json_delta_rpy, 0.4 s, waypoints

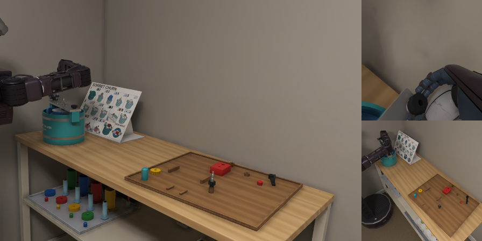R 495 152 206, 0 0 -100, 15 99 0, 34, tips 13 16 104, 20 62 106, 5 62 105, -8 34 55, -18 33 50. Base. Camera -711 -1385 547, 83 51 -22, 53 -84 7

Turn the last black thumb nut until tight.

{"arm": {"position": {"x": 5.7, "y": -0.8, "z": 0.4}, "rotation": {"roll": 0.1, "pitch": 0.0, "yaw": 0.0}, "thumb": {"thumb_x": -0.2, "thumb_y": -0.1, "thumb_z": 0.0}, "index": {"index_x": 0.1, "index_y": 0.3, "index_z": -0.2}, "middle": {"middle_x": -0.7, "middle_y": 0.1, "middle_z": -0.1}, "ring": {"ring_x": 0.0, "ring_y": 0.0, "ring_z": 0.1}, "little": {"little_x": 0.2, "little_y": 0.0, "little_z": 0.1}}}
